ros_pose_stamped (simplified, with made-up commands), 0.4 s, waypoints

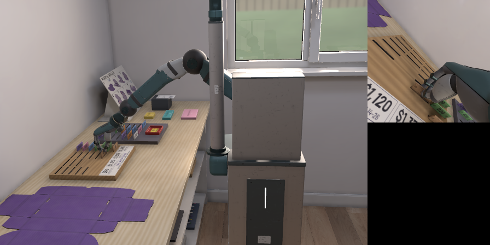R 131 698 55, 9 11 -99, 2 99 11, 0, tips 15 38 124, 24 52 126, 6 53 126. Base. Camera -1438 93 698, 94 14 -31, 13 -99 -4
pose: {position: {x: 0.1314, y: 0.6976, z: 0.0552}, orientation: {x: 0.011, y: 0.997, z: 0.056, w: 0.044}}
gripper: {position: 0.0000}
thumb: {thumb_x: 0.0147, thumb_y: 0.0384, thumb_z: 0.1243}
index: {index_x: 0.0244, index_y: 0.0516, index_z: 0.1257}
middle: {middle_x: 0.0060, middle_y: 0.0526, middle_z: 0.1256}
base: {forward: 0.0000, left: 0.0000, turn_left: 0.000}

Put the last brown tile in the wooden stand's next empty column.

pose: {position: {x: 0.1314, y: 0.6967, z: 0.0489}, orientation: {x: 0.012, y: 0.997, z: 0.056, w: 0.045}}
thumb: {thumb_x: 0.0159, thumb_y: 0.0474, thumb_z: 0.1216}
index: {index_x: 0.0230, index_y: 0.0468, index_z: 0.1240}
middle: {middle_x: 0.0057, middle_y: 0.0482, middle_z: 0.1236}
base: {forward: -0.0001, left: 0.0000, turn_left: 0.000}
